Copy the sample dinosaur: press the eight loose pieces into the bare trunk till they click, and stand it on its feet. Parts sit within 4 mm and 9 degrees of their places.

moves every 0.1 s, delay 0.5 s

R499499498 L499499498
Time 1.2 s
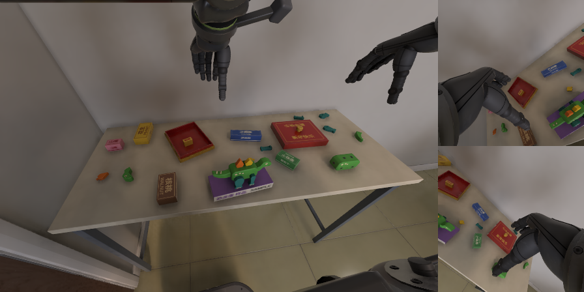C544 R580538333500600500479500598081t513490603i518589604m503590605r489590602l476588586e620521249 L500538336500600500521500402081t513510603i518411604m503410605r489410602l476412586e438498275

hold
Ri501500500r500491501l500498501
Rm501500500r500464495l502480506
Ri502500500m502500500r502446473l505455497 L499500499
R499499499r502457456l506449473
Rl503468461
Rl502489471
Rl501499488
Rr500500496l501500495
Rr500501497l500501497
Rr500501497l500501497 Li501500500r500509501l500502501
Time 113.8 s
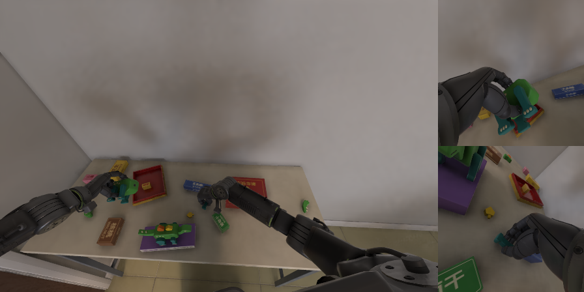C544 R485681339501600500407501537009t512524605i520547606m505546606r491535547l482535543e562620285 L415626328537588531509530405043t513488605i519432605m505432605r492476562l483473566e374572226

hold
hold
R501500500
hold
hold
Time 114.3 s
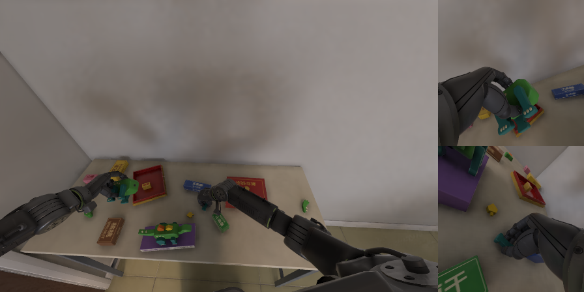C544 R485684340500600501407500537009t512524605i520546606m505546606r491535547l482535543e560620285 L415626328537588531509530405043t513488605i519432605m505432605r492476562l483473566e374572227

hold
R501499499
hold
Rt499512496r500501500
hold
Rt500509498i499497499m500496498
Rt501503500i500499500m500499500
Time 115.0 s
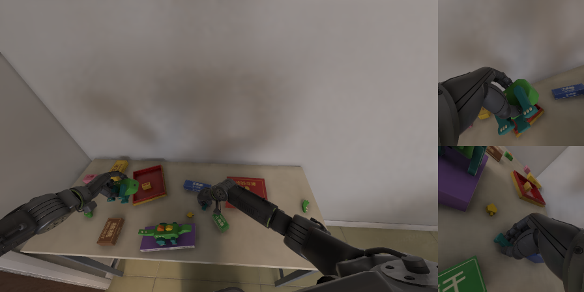C544 R485684340501600501407500537009t513524605i520546606m505546606r491535547l482535543e560620285 L415626328537588531509530405043t513488605i519432605m505432605r492476562l483473566e374572227

Rt501499500i500501500m500501500r500499500
Rt501499500i500502500m500501500
Rt500498500i500502500m500502500
Rt500498500i500503500m500503500
Rt500495500i500508500m500509500r500500501l500500501
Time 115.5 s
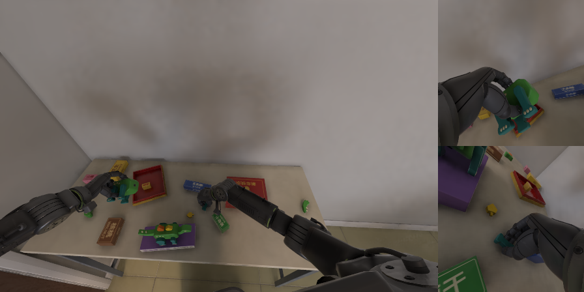C544 R485684340501600501407500537010t512524605i520546606m506546606r491536547l482535543e560620285 L415626328537588531509530405043t513488605i519432605m505432605r492476562l483473566e374572226

Rt500493499i500512500m500515499r500500503
Rt500497499m500511499r500499503l500498504
Rt500500499m500505499r500499505l500499503
Rt500502500i500501500l501498503
Rr500500503l501499502
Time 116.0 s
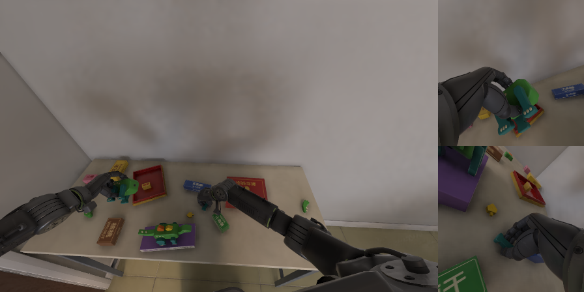C544 R485684340501600501407500537016t512521605i520549606m506549606r491535547l482535543e560620285 L415626328537588531509530405043t513488605i519432605m505432605r492476562l483473566e374572226

Rr500500502l501499502 L503499499
R502498499t500501500r500500502 L508502501500501501500
R502494498l500500501 L516507503499501503500
R503486498l500500501 L529515508498503506500
R505476499500502501500 L543522512497504508500
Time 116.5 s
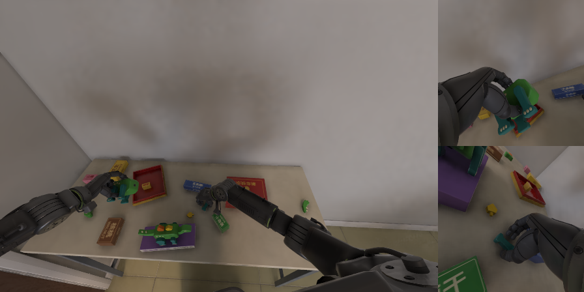C544 R485684340501600501407500537030t512517604i520560606m506561605r492534553l482533547e560620285 L415626328537588531509530405043t513488605i519432605m505432605r492476562l483473566e374572226

R511466502499505503500 L556529517496506510500
R519458505498510506500l500501501 L566535521495507512500
R533453510496517509500 L571538523494508514500
R545450513495524512500 L574539524493509514500e542540559
R556448516495529514500 L575539523493511514500e548533561
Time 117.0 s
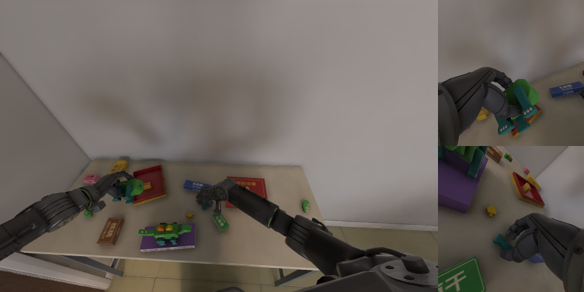C544 R485682339501600501407500537029t513518605i520560606m506561605r492534555l482532549e561620285 L419629329535589530507529405043t513488605i519432605m505432605r492476562l483473566e375575229

R562447517496531516500 L575539523493512514500e553526561
R565446517497530517500 L575539523492513515500
R566446517498528517500 L573539523492514515500
R567447518499526517500 L567536521492514514500
R565448517500523516500 L558531519493513512500
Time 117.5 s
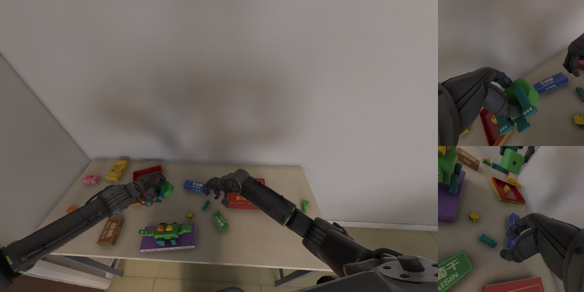C544 R495664342490599498417493555029t513518605i520560606m506561605r492534555l482533550e572619282 L446645338521596519492521402043t513488605i519432605m505432605r492476562l483473566e386592247

R560452516502519515500 L544523514495510509500
R552457513502515513500 L531515509497507506500
R539466510502511510500 L517507505
R526476506501507507500 L507503501
R514486503
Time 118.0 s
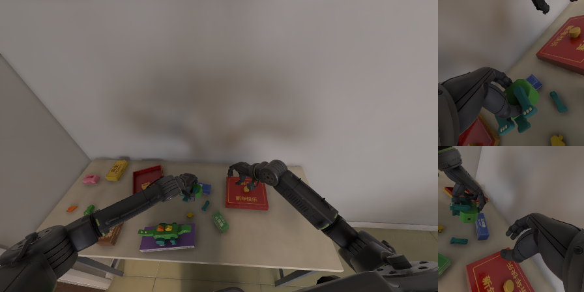C544 R520643350468595503448480583029t512518605i520560606m506561605r492534555l482533550e591615272 L474661347504600505471506404043t513488605i519432605m505432605r492476562l483473566e409601270

hold
hold
hold
R500499499
hold
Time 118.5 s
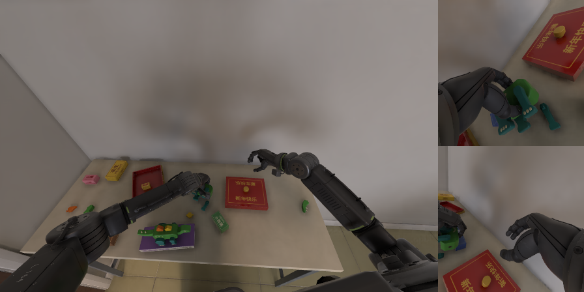C544 R536629355455588511467472590029t512518605i520560606m506561605r492534555l482533550e602609266 L483667351498600501464500407043t513488605i519432605m505432605r492476562l483473566e423602278

hold
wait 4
R498499498 L499498499
L498498499
hold
hold
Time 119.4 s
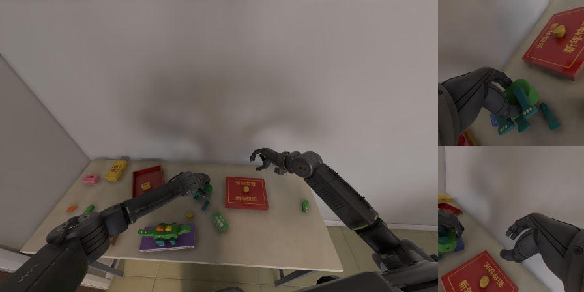C544 R538628356454588511468472590029t512518605i520560606m506561605r492534555l482533550e603608266 L484667351498600501464500407043t513488605i519432605m505432605r492476562l483473566e423602278

hold
L499499498
L499501497500502500500
L499502495500503500500
L499505492500506500500
L499508490499507500500
L499510489499508500500
L500511490499507500500e498499500
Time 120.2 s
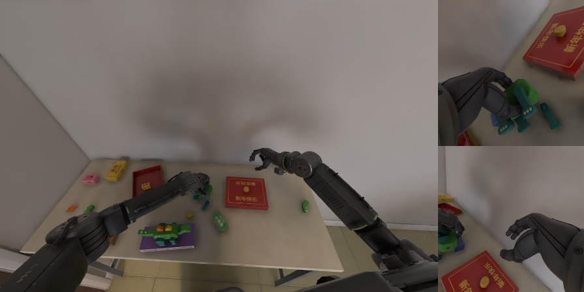C544 R537628356454588511468472590029t512518605i520560606m506561605r492534555l482533550e603608266 L483667351498600501464500407043t513488605i519432605m505432605r492476562l483473566e423602278

L500512492500506500500e500500501
L499511495
L499512496r500497505
L498513497r500495509
L498512499r501495511
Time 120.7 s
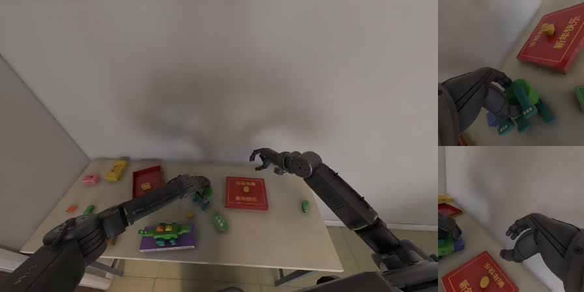C544 R537628356454588511468472590029t512518605i520560606m506561605r492534555l482533550e603608266 L483669348498600501457500410043t513488605i519432605m505432605r492476562l483473566e422602277

R499500501 L498512500r501495512
Lr500495512l501499501
Lr498495512
hold
hold
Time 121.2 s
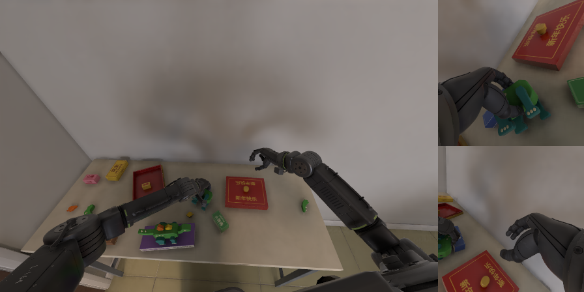C544 R537628356454588512468471590029t512518605i520560606m506561605r492534555l482533550e603608268 L483672348497600503452501412043t513489605i519433605m505433605r493476560l484473565e421602279

L498509500
L498507500
L499503500
L499498502
L501492504
L503488506
L505486508r498497503
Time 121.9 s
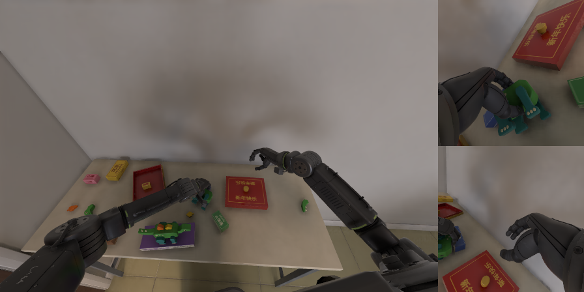C544 R537627357454588512468471590029t512518605i520560606m506561605r492534555l482533550e602608268 L483672348497600504452502412043t513489605i519433605m505433604r494477562l484473566e422603279

L506486508
L505487507r498499497
L503491504r498500497l502500499
L501494502r499501496
Lr501503497
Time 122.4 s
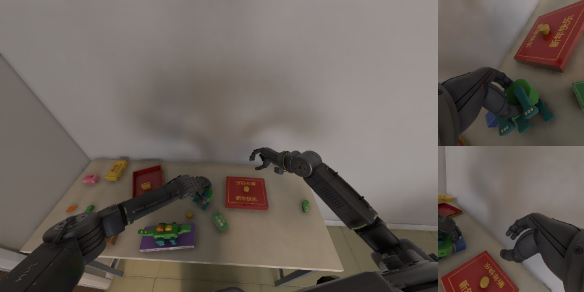C544 R538628356454588511468472590029t512518605i520560606m506561605r492534555l482533550e603608266 L484669348497600501453500412043t514489605i519433605m505433605r493474567l484472567e422601278

hold
hold
hold
hold
hold
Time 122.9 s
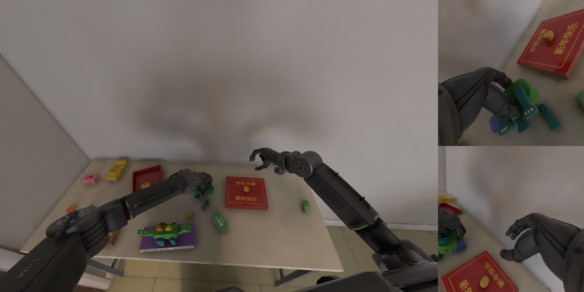C544 R537627356454588512468471590029t512518605i520560606m506561605r492534555l482533550e603608266 L486666351498600501452499412043t513489605i519433605m505433605r491473563l483473566e423599280

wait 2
L499501497
L498503495
L496506492499500500500
L495508490
L494511489
L495513490499500499500
L496513492
L497512495
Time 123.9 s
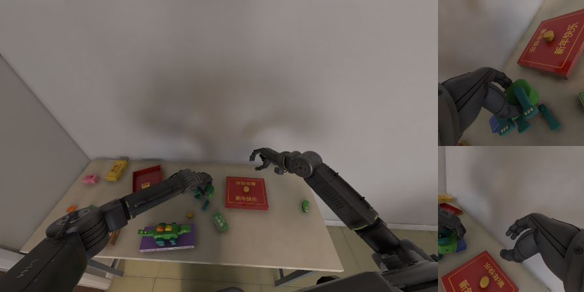C544 R538628356454588511468472590029t512518605i520560606m506561605r492534555l482533550e603608266 L486666350498600501452499412043t513489605i519433605m505433605r492475562l483473566e423599280

L498510497
L499509498
L499506498
L499504498
hold
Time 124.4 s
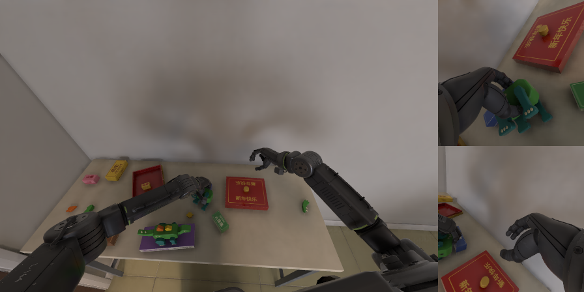C544 R538628356454588511468472590029t512518605i520560606m506561605r492534555l482533550e603608266 L484671347498600499452498412043t513489605i519433605m505433605r492475562l483473566e422601278

L499500499
hold
hold
L500501499
L500503498500500501500
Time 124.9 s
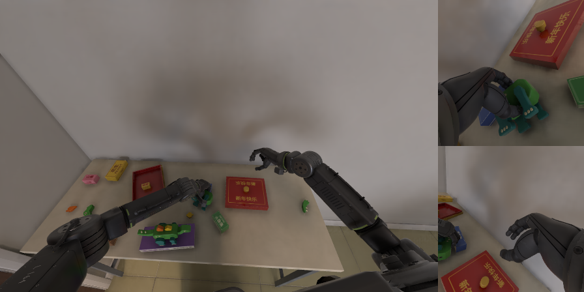C544 R538628356454588511468472590029t512518605i520560606m506561605r492534555l482533550e603608266 L484675347499600499452498412043t513489605i519433605m505433605r492475562l483473566e423603277

L500505498
L501508498
L501511498501500502500
L501513497
L500514497
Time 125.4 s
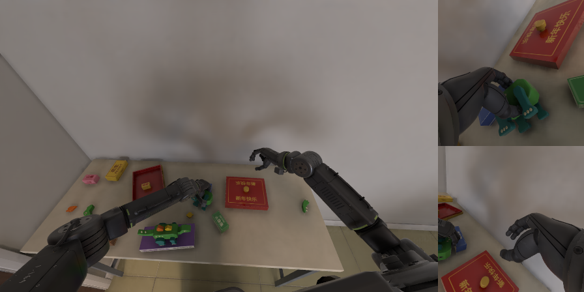C544 R538628356454588511468472590029t512518605i520560606m506561605r492534555l482533550e603608266 L484675347499600499452498412043t513489605i519433605m505433605r492475562l483473566e423603277

L500514497500500501500
L499514497
L499514497
Lr500497507
Lr500496510
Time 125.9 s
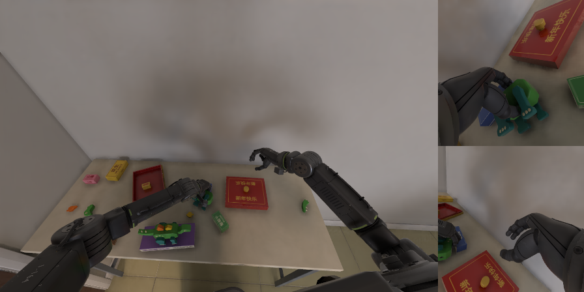C544 R538628356454588512468471590029t512518605i520560606m506561605r492534555l482533550e603608267 L484675348497600500452499412043t513489605i519433605m505433605r492475562l483473566e424604278

Lr500495512
hold
R502502500500500499500t500496500i500504500m500504500 L499512497r499494512
R507505499500498497500 L499508497
R517512495501496494500 L499502497e498497501
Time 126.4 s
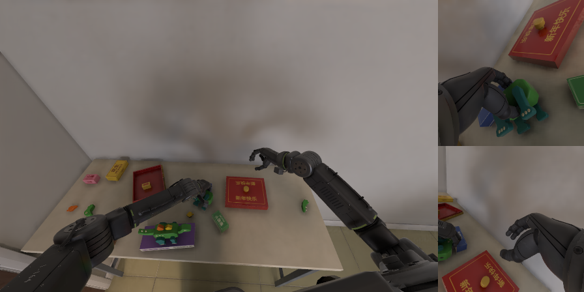C544 R537628356454588512468471590029t512518605i520560606m506561605r492534555l482533550e603608268 L484676348496600501452499412043t512490605i519434605m505434604r492476562l484473566e425604279

R530520492501493490500e518484489 L499493498
R543528487502490486500 L499482498
R554535483503488483500 L500469498500500499500
R561539480504486481500 L496460497500499497500r500502495
R565542478504486480500 L489457495499498495500r499504489
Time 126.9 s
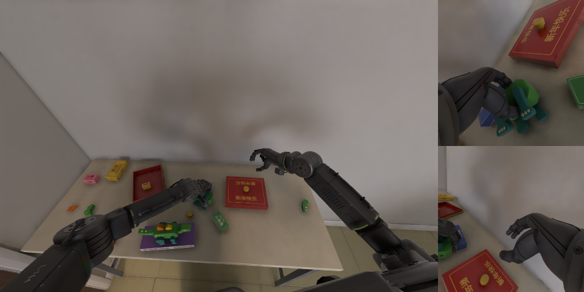C544 R539628356455589511467472590036t512515605i520563606m506564605r492534555l482533550e603608267 L484675348496600501453499412043t512489605i519434605m505433605r493475565l484472567e425604279

R566543479504486480500 L477459493498495490500r499504489
R566544480504486480500 L462461491497492484500r498503489
R566544481505486480500 L447463487497489479500r500500499e444484469
R566544480506486479500 L436464484497486476500r501499504e438482458
R563543480506487479500 L429465480499484475500e439480450
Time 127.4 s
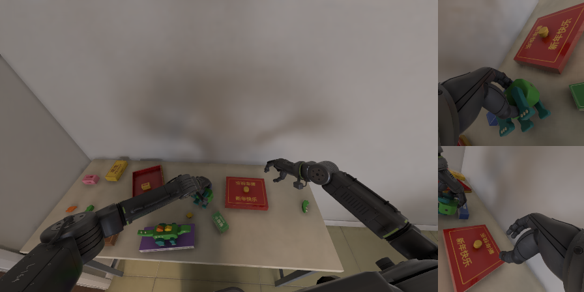C544 R558641349472596510449477583037t512515605i520564606m506564605r492534555l482533550e612599260 L484667346497600500453499412043t513489605i519433605m505433605r493473568l484472566e420601278

R558539481505488480500 L426465478501482477500e444479444
R548533484504491483500 L426465478504481481500e450477441
R536524488503493487500 L426465478506481485500
R523516492502496492500 L427466478507482489500
L427466477509483493500
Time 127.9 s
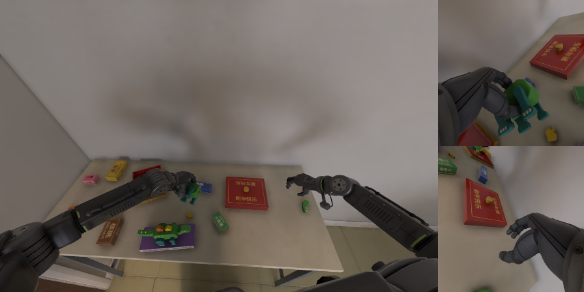C544 R586659342497599513429488570037t512515605i520564606m506564605r492534555l482533550e617593254 L467652342520598498465505406043t513489605i519433605m505433605r493476561l484472566e402595269

R504503497501499498500 L431467478509485497500
L438470479509487501500
L450475483508490502500
R500500499 L463481487506493503500
L477488491504495502500
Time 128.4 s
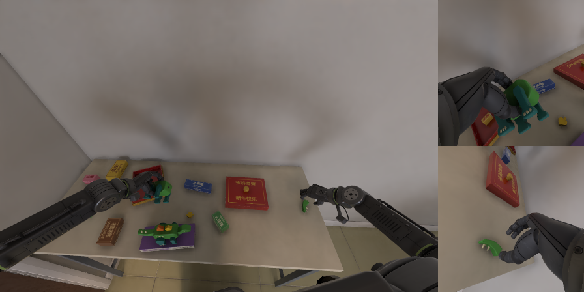C544 R603671338513597519421499561037t512515605i520564606m506564605r492534555l482533550e617595251 L439638335541590512493517402043t513489605i519433605m505433605r493475563l484472566e382586246

L488493495
L495497497501499501500
hold
hold
hold
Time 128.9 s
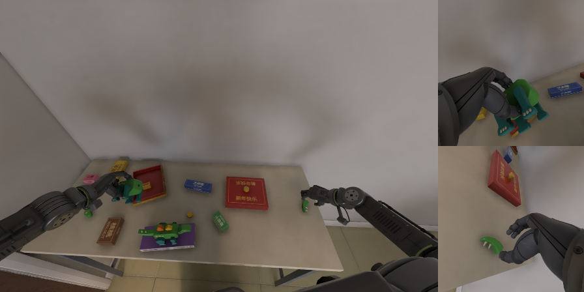C544 R604671338514597520420500560037t512515605i520564606m506564605r492534555l482533550e617595251 L418628329538588528507527404043t513489605i519433605m505433605r493475563l484472566e375575229

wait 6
R501500499 L501499499
hold
hold
hold
R499502500
R498505500
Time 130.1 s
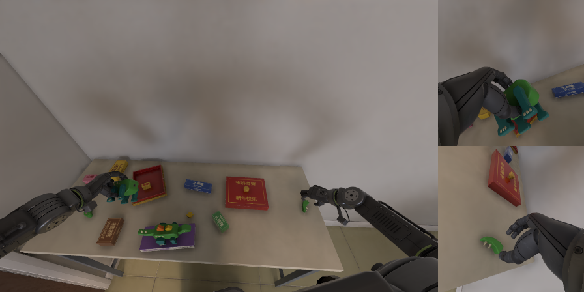C544 R604671338514597520420500560037t512515605i520564606m506564605r492534555l482533550e616595251 L415626328536588530509529405043t513489605i519433605m505433605r493475563l484472566e374574226

R496510500
R496515501500499499500
R496520501
R498522502
R500521502
R501518502
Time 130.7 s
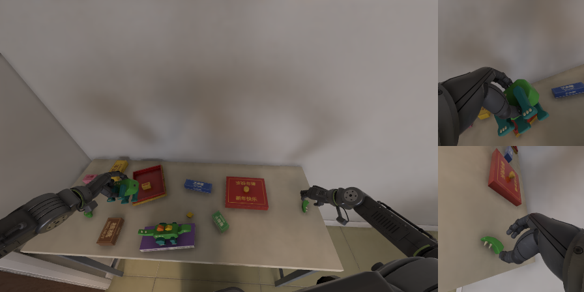C544 R603672338514597520420500560037t512515605i520564606m506564605r492534555l482533550e616596251 L415626328536588530509529405043t513489605i519433605m505433605r493475563l484472566e374574226

R501514502
R501509501500500500500
R501505500
hold
R500501499
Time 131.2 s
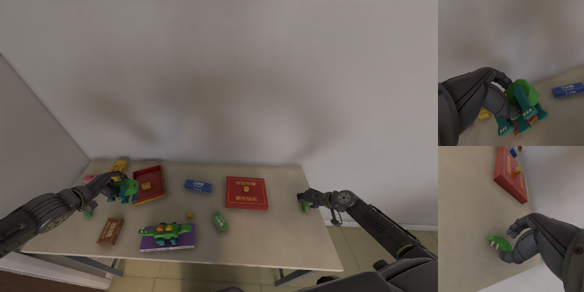C544 R603680339515597520420500560037t512515605i520564606m506564605r492534555l482533550e612602253 L415626328536588530509529405043t513489605i519433605m505433605r493475563l484472566e374574226

hold
hold
Rt500506500i500494500m500495500
hold
Rt500506500i500494500m500495500
Rt500505500i500493499m500495500
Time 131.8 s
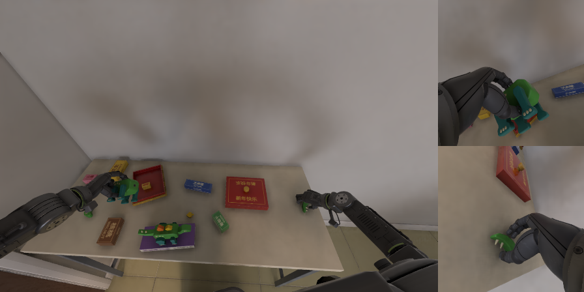C544 R603683340515597519420500560037t512515605i520564606m506564605r492534555l482533550e609605255 L415626328536588530509529405043t513489605i519433605m505433605r493475563l484472566e374574226

Rt500504500i500493499m500495500
Rt500504500i500494500m500495500
Rt500504500i500496500m500495500
Rt500504500i500496500m500495500
Rt500500499i500494500m499500500
Rm500501500
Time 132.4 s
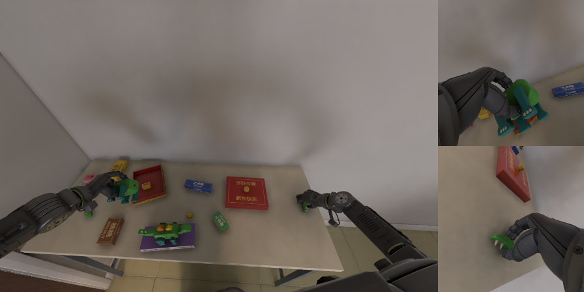C544 R603683340515597520420500560026t513521605i520559606m506559605r492534555l482533550e609605255 L415626328536588530509529405043t513489605i519433605m505433605r493475563l484472566e374574226

Rt500507498i500498499m500497499
Rt501514497i499497498m500493498r500500498l500500498
Rt502519495i499494497m499491497l501500498
Ri499492497m499491496r500500497
R501498499l501500498
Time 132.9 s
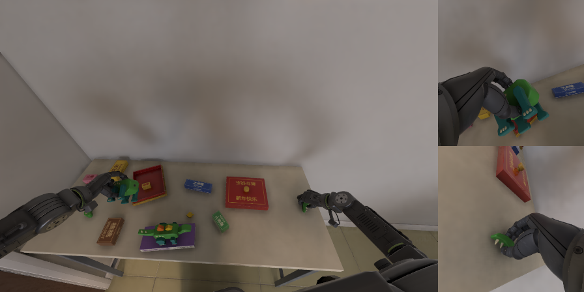C544 R603683340515597520420500560016t513524605i520552605m506553606r492534555l482533550e609605255 L415626328536588530509529405043t513489605i519433605m505433605r493475563l484472566e374574226

R501495499r500500498
R501488499r500500498l500500498
R500480499r500500498l500500498
R498472498500500501500 L501499498499500499500
R495465497500499502500r500500498l500500498 L503499498498499498500
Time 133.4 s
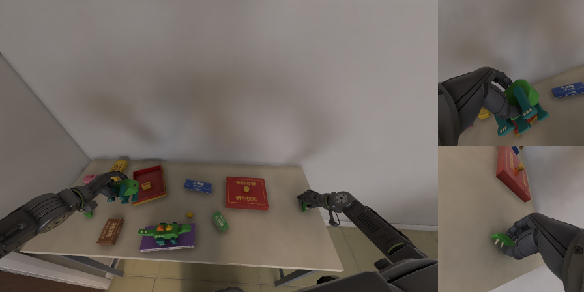C544 R603683340515597520420500560013t513526604i520552605m505553606r492534553l482533549e609605255 L415626328536588530509529405043t513489605i519433605m505433605r493475563l484472566e374574226

R488462494499497504500 L508498497495498494500
R478461489499494508500 L516497497490497489500
R466462483499491512500 L525495496484496482500
R455462478499489516500i498492497r500501499l500501499 L533495496478495476500
R446463475499486518500 L540494495474494472500
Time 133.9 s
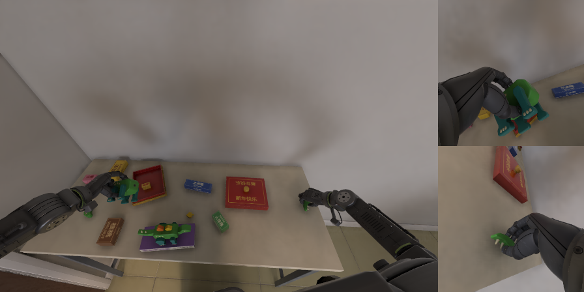C544 R603678340515597519420500560013t513526604i521551605m505553605r492533550l482533546e612601254 L415626328536588530509529405043t513489605i519433605m505433605r493475563l484472566e374574226

R442464472499485520500 L544495495471493469500
R440464471500484520500e498503485 L547495495470493467500
R440464471501484521500r500501499l500501499e496506487 L548495495469493467500
R439464471502483521500 L549495495469493467500
R439465471502483522500 L549496495469493467500e511516524
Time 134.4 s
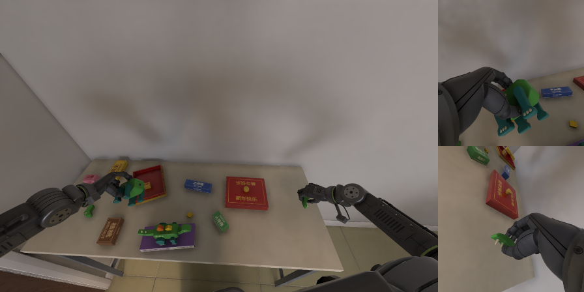C544 R593664335503598519416492553013t513526604i520551605m505553605r492534549l482533544e618594249 L423626327550585519517512402043t513489605i519433605m505433605r493475563l484472566e374574229

R439465471503483522500 L549496494469492466500
R439465471504483522500 L549497494469492466500
R438464471505483521500e485519497 L549497493469492467500
R438464471506483521500e484520500 L549497492469493467500
R438465471507483521500e482522502 L550497492469493467500
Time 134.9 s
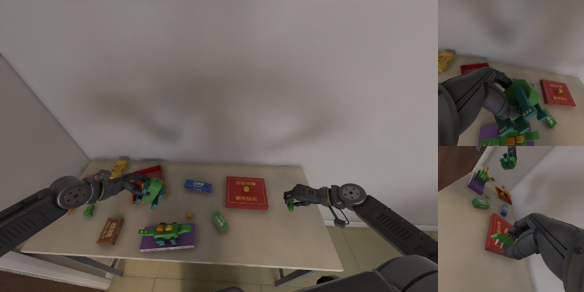C544 R569649324474595517411469535013t513526604i520551605m505553605r492535547l482535543e617594242 L442623325582558495521463409043t512489605i519433605m505433605r493475563l484472566e377579239

R438465471507483521500e479526504 L551497492469492467500
R438465472508483521500e475528506 L551497492469492467500
R438465472509483521500e472530509 L551497491469492467500
R440466473510484521500e470529510 L549497491471493468500
R445469475509486519500 L546497491473493471500
